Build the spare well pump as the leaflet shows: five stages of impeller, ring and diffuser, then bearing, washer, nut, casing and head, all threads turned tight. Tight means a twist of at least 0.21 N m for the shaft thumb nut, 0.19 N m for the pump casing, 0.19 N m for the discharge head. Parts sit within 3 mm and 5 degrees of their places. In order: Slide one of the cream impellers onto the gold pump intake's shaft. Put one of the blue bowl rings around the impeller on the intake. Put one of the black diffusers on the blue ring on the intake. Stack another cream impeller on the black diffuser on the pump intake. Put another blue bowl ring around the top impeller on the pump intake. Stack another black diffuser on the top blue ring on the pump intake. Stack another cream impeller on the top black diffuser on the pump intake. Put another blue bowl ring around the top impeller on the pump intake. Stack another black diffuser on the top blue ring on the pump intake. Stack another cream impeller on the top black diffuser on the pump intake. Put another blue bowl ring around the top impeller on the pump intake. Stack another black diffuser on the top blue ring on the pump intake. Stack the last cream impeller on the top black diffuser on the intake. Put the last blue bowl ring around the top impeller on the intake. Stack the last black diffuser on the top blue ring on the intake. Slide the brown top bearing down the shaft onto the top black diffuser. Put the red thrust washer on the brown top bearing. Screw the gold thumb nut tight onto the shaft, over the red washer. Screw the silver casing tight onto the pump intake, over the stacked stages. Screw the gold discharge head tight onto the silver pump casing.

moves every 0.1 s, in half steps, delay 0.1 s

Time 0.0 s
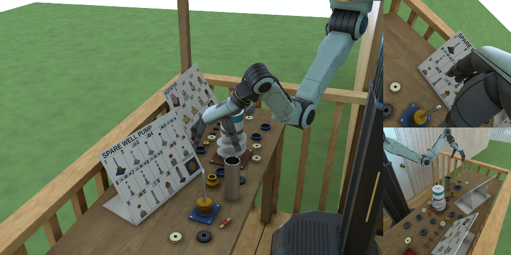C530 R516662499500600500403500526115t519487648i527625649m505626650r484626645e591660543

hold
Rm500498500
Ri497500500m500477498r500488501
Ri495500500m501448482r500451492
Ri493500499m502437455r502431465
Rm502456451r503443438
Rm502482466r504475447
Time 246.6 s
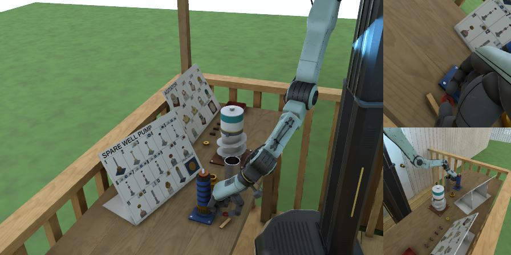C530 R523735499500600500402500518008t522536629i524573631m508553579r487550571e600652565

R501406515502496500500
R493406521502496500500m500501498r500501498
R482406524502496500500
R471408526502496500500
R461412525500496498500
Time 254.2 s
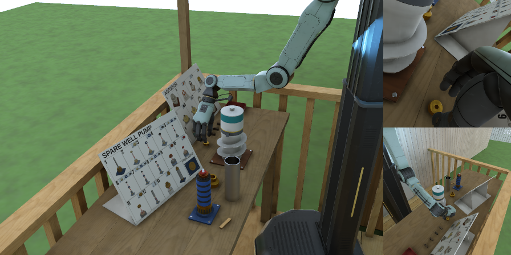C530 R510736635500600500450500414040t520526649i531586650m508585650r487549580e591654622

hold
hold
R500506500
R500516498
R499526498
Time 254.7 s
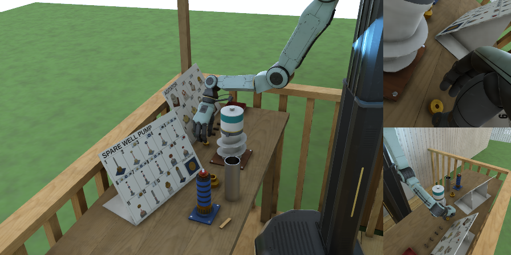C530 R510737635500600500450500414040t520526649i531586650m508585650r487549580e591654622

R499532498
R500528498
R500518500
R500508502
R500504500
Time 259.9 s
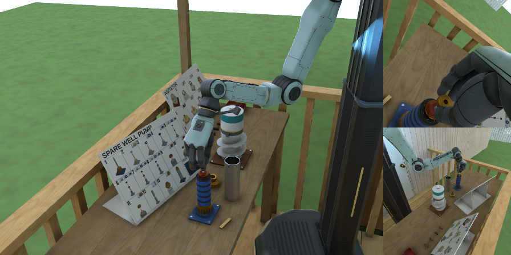C530 R504690514500600500450500414019t520536649i531573651m508575650r486551568e588653582

hold
R501504502496500499500
R500508506493500496500
R500510506
R501508504498500500500
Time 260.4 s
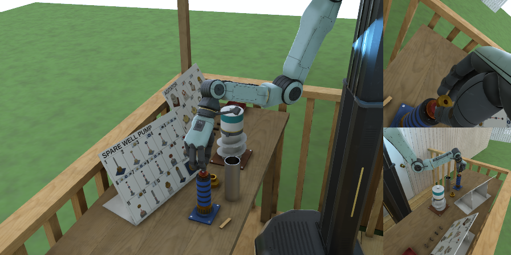C530 R504691515501600498450498414019t520536649i531573651m508575650r486551568e589654583

R502508500
R500510498
R500510498
R500510500
R500506500
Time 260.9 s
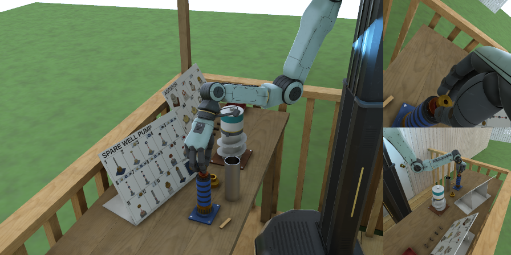C530 R505693515502600497450498414019t520536649i531573651m508575650r486551568e590654584

hold
hold
R500504502500528498500
R500504502500556498500
R500504502500564498500
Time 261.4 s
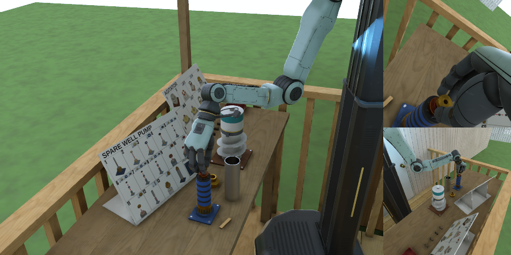C530 R504694515502600496443498418019t520536649i531572651m508575649r486551568e591655584

R500504500502564499500
R500504502502564499500
R501504502502562499500
R501504502502564499500
R501504502503564497500
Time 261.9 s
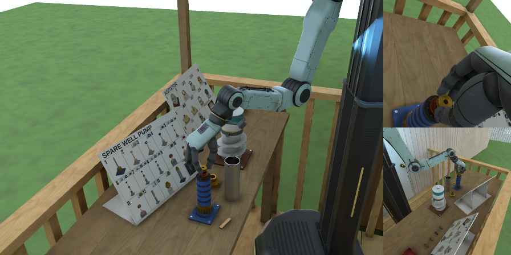C530 R504694515501600496405500470019t520536649i531573651m508575649r486551568e598656581

R501502502502544499500
hold
hold
R501504502504502501500t501511497m500495498
R501506496508502502500t500504499i499497499m500498499
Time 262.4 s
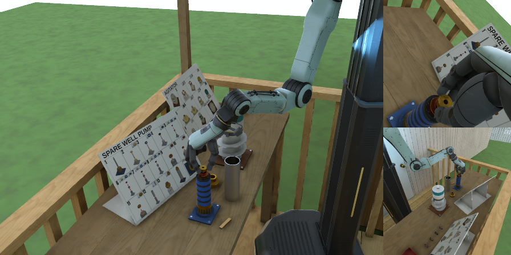C530 R504694515501600496400500495019t520536649i531573651m508575649r486551568e597655578

R501506471t499500500i500501500m500501500
R504506451502498499500t501500500
R519502472500496498500t501499500i500502500m500499500
R529500515502492500500i500502500m500500499
R520500550500490500500t500496500i500505500m500503500r500499502
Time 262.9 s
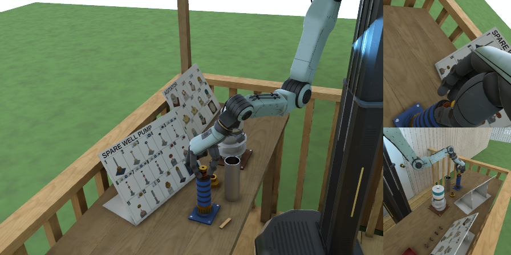C530 R506695509500600500400500495021t519535649i531573650m508577650r486551568e596654574

R505502571500492498500t500495500i500509500m499500498r500498506
R486504566500494498500t500497500i500507500r501497508
R468506546500494498500i498497498m499495497r501498507
R462502505500492500500i498493498m500498500r500500505
R465500469502492500500i499498500r500500504
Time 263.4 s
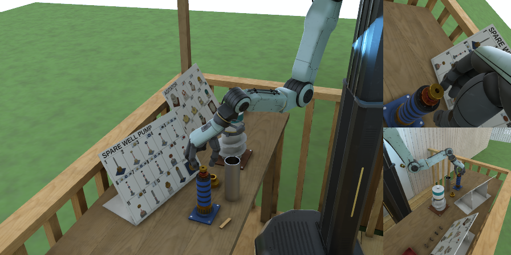C530 R504695521500600500401500486034t519530649i531583650m508583649r487548576e599657582

R484500447502492500500
R507500440500492500500
R528498447498492501500t508506500i501500500
R538498464498492501500t511511500
R537502499500492500500
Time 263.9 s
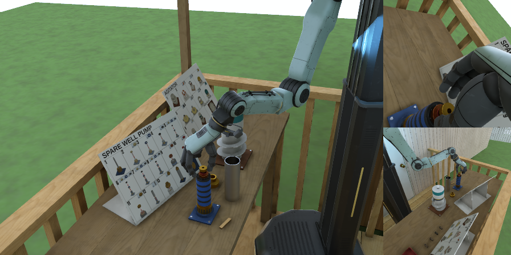C530 R503695510500600500402501478036t517526649i530581650m508581649r487548580e595654576

R531502532500492500500t500501500
R511500556498492500500
R489502567500492500500t498498500
R472504555500492498500t499499500m499490498
R461504534500492498500i498494499m500493499
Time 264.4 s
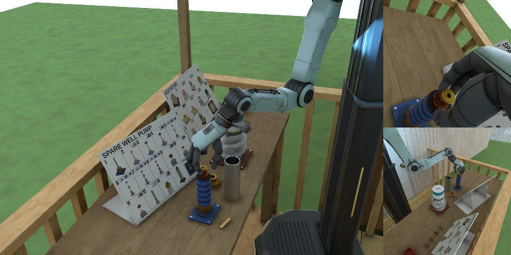C530 R506695518499600500405499469036t520531649i533589651m508583650r487548580e600657583

R462502497500492500500i498492499m500499500
R471500466502492500500i499498499m500501500
R495500445502492500500
R517500440500492500500i500501500
R537498451498492501500t508505500
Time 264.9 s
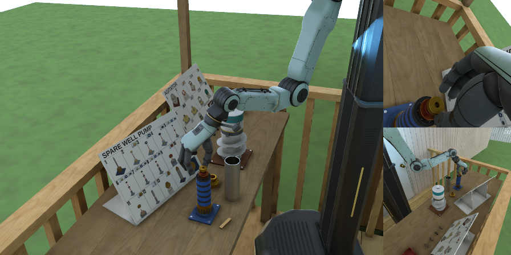C530 R500695515500600501407501462036t512526649i530580649m508581650r487548580e594655580

R544498472498492501500t512511499
R539502508500492500500t505507499
R523502539500492500500t500501500
R500500558498492500500
R476502562500492498500
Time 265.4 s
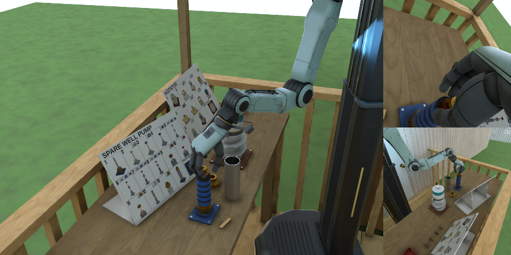C530 R509695513499600500412499453034t521532648i531581650m509589651r487548580e600657583

R461504548500492498500t499499500m499490498
R454504526500492498500m499493498
R463500491500492498500i499493499m500499500
R479500460502492500500i500498500m500501500
R505500446502492500500i500501500
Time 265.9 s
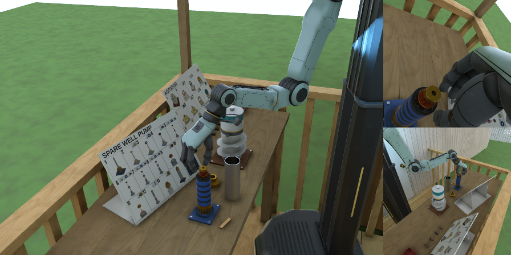C530 R500695519501600500415500447031t520530649i531581650m508580649r487548580e595656583

R530500446500492500500i500501500
R547500460498492501500t507506500
R550500479498492501500t511511500
R537502515500492500500
R516500543498492500500t500501500
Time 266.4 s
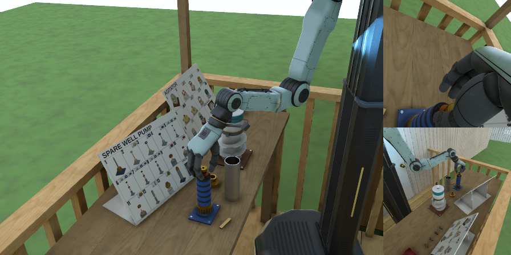C530 R507695509500600500420500440033t520530649i531582650m508582650r487548580e597656581

R486500556498492500500
R463502557500492498500t498499500
R453502538500492498500m499490498
R451504517502492499500i498494499m500493498
R465500485502492500500i498493499m500499500
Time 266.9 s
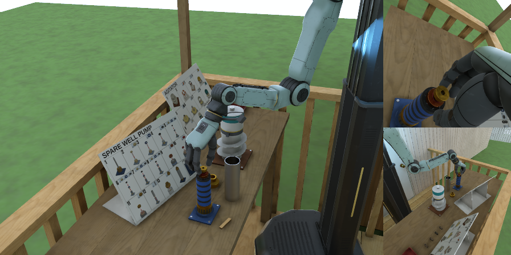C530 R503695519500600499425500433035t519531649i532587651m508582650r487548580e596656585

R488498458500492500500i500498500
R518500445500492500500
R541500452500492502500i500501500m500501500
R555500470498492500500t508505500i500501500
R554500491498492500500t512511500
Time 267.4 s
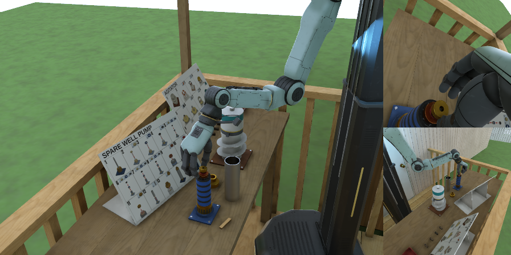C530 R502695512500600501431501428040t510522649i531581650m508581650r487548580e591654581

R532500520500492500500t505506499
R508500543500492500500t500501500
R476502554500492500500
R453502548500492498500
R446504528500492498500t499499500m499490498
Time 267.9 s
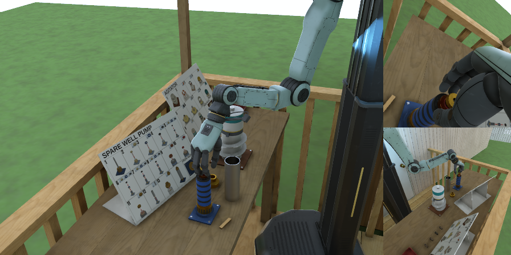C530 R508695516499600500437499422036t520531649i531582650m509590651r487548580e596657585

R447504507502492500500i498494499m499493498
R468500480500492500500i499493499m500499500
R497498456500492500500i500498500
R529498449500492500500
R551498459500492500500i500501500m500501500
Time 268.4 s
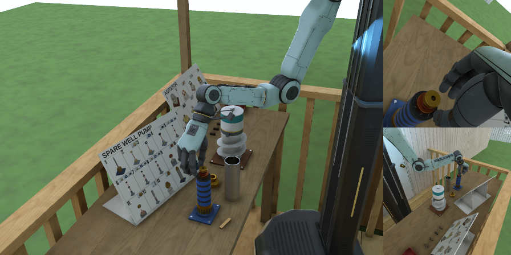C530 R499696515500600500444500417031t519530649i531581650m508581650r487548580e587652582

R561500480500492500500t508505500
R553500503500492502500t511511499
R528502529500492500500t504506499
R497502547499492498500t500501500
R466500545499492498500
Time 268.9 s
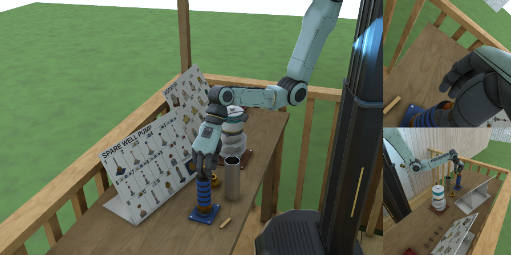C530 R511695513499600501451500413031t521531648i531581650m508582650r487548580e594656584

R445502538500492498500
R440504518502492499500m499490498
R446502501502494500500
R468498494i499493499m500499500
Ri500498500
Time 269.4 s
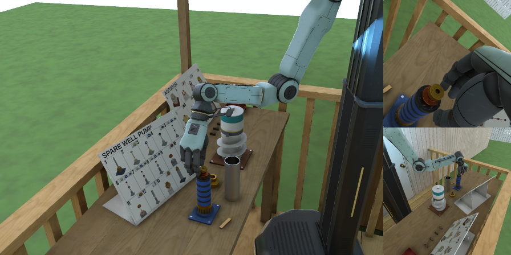C530 R498696518501600500459500409031t520531649i531582650m508580650r487548580e583651583

R502500499i499500500m500501500
Ri500501500
R500500500
hold
R498500500
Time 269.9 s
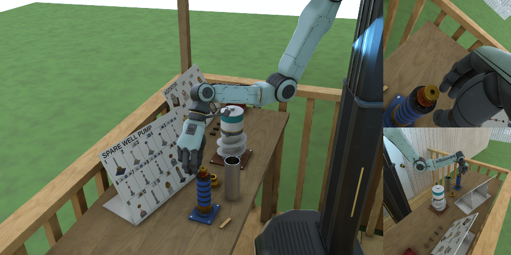C530 R498696518500600500458500409032t520531649i531581650m508581650r487548580e583651583

R498500500
hold
hold
R507500479
R516502461
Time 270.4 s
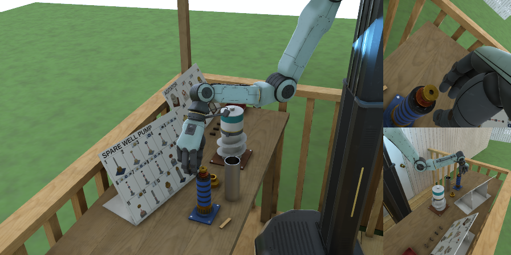C530 R497696518500600500458500409032t520531649i531581650m508581650r487548580e583651583

R535502457
R551500469
R561500488
R556500506t511510499
R526502527t506507499
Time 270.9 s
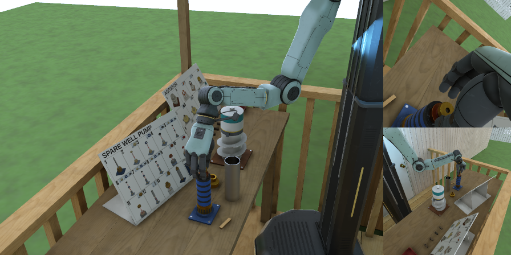C530 R507696511500600500458500409037t517526649i531581650m508581650r487548580e589653581

R493502544t501501500
R462500544t499499500
R442502535t498499500
R440504516m499490498
R447502497
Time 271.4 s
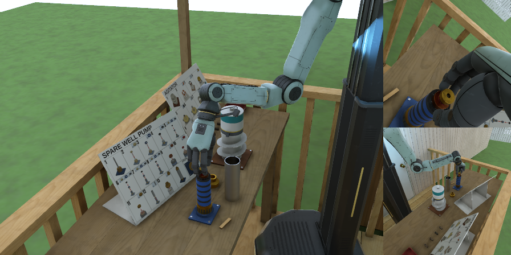C530 R504696518500600499459499409036t520531648i532587651m508585651r487548580e589654584

R476500473i499494499m500499500
R507498456i500499500m500501500
R536498455
R553498468
R561500488
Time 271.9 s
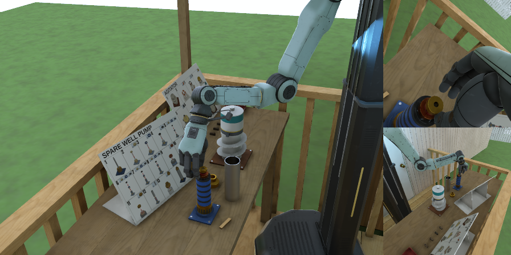C530 R500696512500600500458500409036t513527648i531581650m508581650r487548580e584651581

R554500507t512510500
R526500527t506508500
R494502542t501502500
R462502544t498499500
R442502535
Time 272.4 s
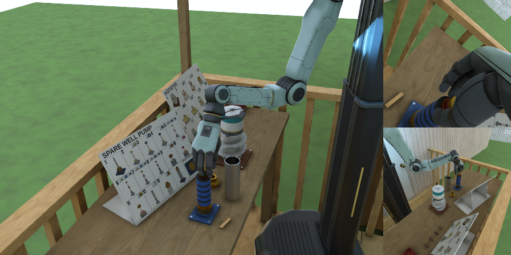C530 R510696515500600500459500409032t522532649i531582650m509585650r487548580e592655585

R440504516m499491498
R451502498i498494499m499495499
R496500483i498494499m500499500
R537498476i499499500m500501500
R540498481
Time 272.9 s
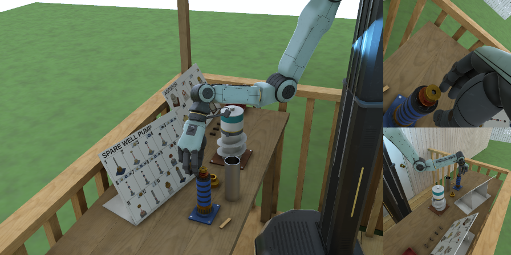C530 R499696517501600500458500409031t520531649i531581650m508581649r487548580e584652583

Ri501501500
hold
hold
hold
R500500500500498500500
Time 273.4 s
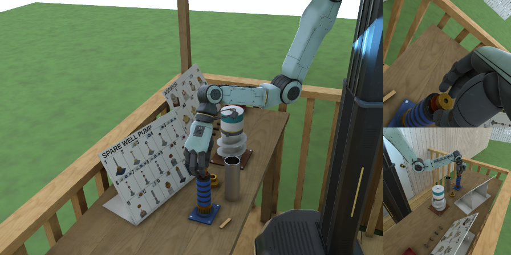C530 R504696515500600500458500409032t520531649i531582650m508582649r487548580e588653583

Rt500503500i500497500m500497500
Rt500505500i500495500m500496500
R500500500i500495500m500496500
Rt500504500i500495500m500496500
Rt500499500i500495500m500496500
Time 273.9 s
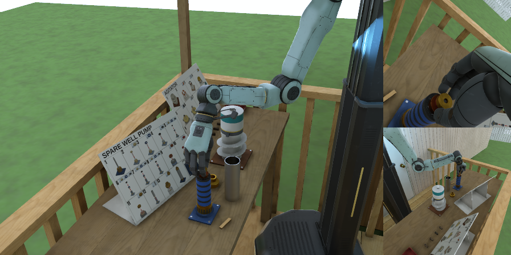C530 R504696515500600500459500409025t520534649i531577650m508578650r487548580e587653583

Ri500498500m500496500
Ri499500500m500496501
Rt500501500i499498500m500501500
Rt501514497i499492498m500496498r500500498
Rt502525493i498487496m499491495r500500496
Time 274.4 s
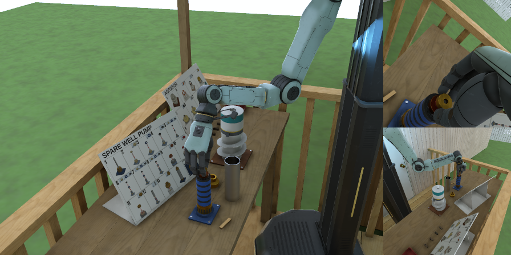C530 R504696515500600500459500409022t520533649i531575650m508574650r487548580e587653583

R500500500500512500500t502525492i498487495m499489495
R500500500500534500500t502525492i498485495m499489495r500500496
R500498500500548500500m500490496r500500497
R500498500500552500500t504526491m500489496r500500497
R500500500500552502500t505530489i497484494m500487494r500501497
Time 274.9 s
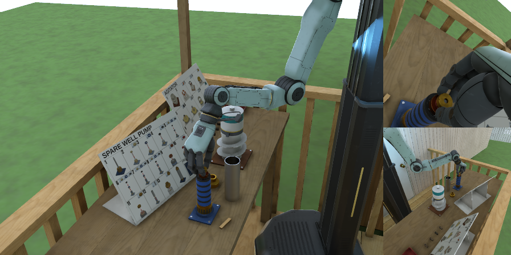C530 R504696515501600500436500423018t518536648i532573650m508573649r487548574e592655583

R500500500501552502500t506533488i496483494m499486494r500501497
R500498500502552500500t506534486i496482493m499485493r500501497
R498500500500552500500t507534487r500501497
R498500500500552500500r500501498
R498498500502552500500
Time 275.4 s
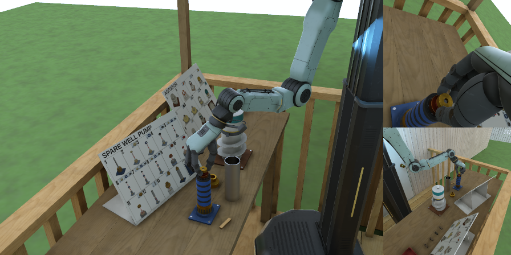C530 R504696515500600499407500463017t518536648i532573650m507572649r487550569e597656582

R498500500502552500500r500502499
R498500500500552500500
R498498500500552500500
R498500500502552500500
R498500500502554500500
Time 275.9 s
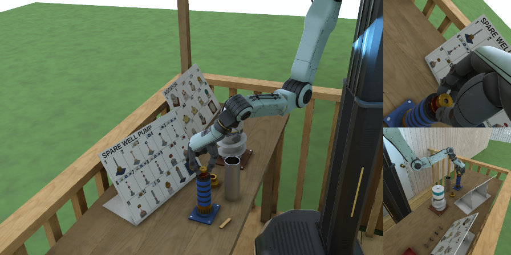C530 R504696515500600499401500512017t517536648i532572650m507572649r487552567e597655575

R498498500502554499500
R498498500500552498500t510534486
R498500501500552500500
R500498502502554500500t513534487
R500498502500554498500
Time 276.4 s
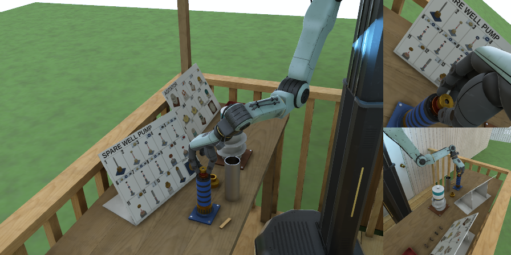C530 R504696515499600500421499562016t513537648i532571650m507573649r487552567e589647563

R500498502500554498500t515534487
R500498502500554498500
R500498502500542498500t518534487m500483493
R501498502500522498500
hold
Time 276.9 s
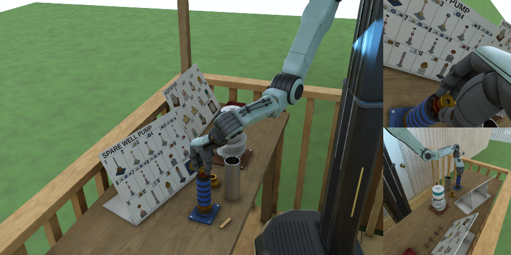C530 R504696514500600500450500586016t513537648i532569649m508574650r487552567e582640554

Rt518535486m499481491
R501498502
hold
Rt519535486
Rt510519495i497492497m499490496
Rt499500500i500499500m500499500
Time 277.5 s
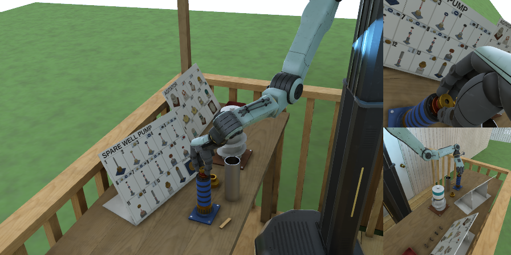C530 R504696515500600500450500587017t514536648i532570649m509574650r487552567e581639554

Ri500501500m500501500
Rt501500500
Rt502500500i500501500m500501500
Ri500501500m500501500
R500500500t502496500i500505500m500505500r500500501
Rt504493500i500511500m500508500r500498505
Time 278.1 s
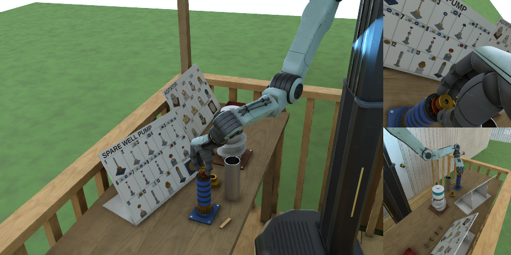C530 R504696515500600500451500587023t513533648i532573650m509577650r487552567e581639554

Rt505490500i499514500m499510500r500499506
Rt504491500i499512500m499510500r500499506
Rt502491500i499510500m499510500r500499506
Rt501491500i499510500m500510500r500498505
Rt501490500i499510500m500510499r500498504
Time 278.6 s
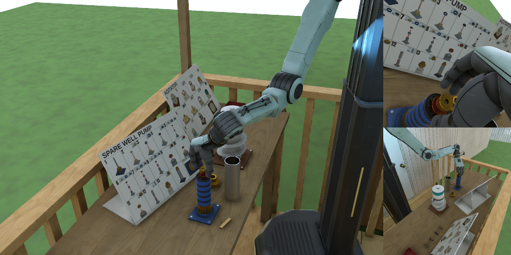C530 R504696515500600500451500587056t519518648i531593650m508594650r487549577e581639554

Rt500491500i500509500m500509499r500499502
Rt500494500i500506500m500506500
hold
hold
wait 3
R500492500
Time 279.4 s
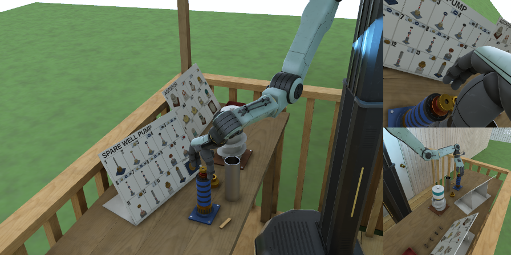C530 R504696515500600500451500587074t519510648i531602650m508603650r487548579e581639554

R500476500
R507460506500496500500
R521446515500488500500
R536460528500480500500
R552492540500472500500
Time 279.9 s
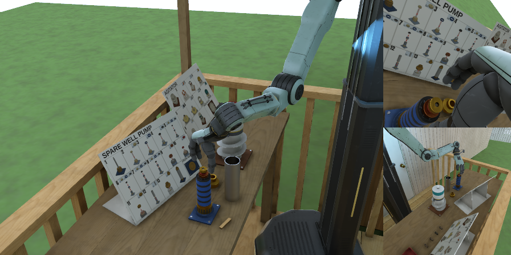C530 R506688516500600500447500585074t519510648i531602650m508603650r487548579e583641556

R562512548502468500500
R564512549502466500500
R562506548500466498500
R562498548500468498500
R557508543500470500500
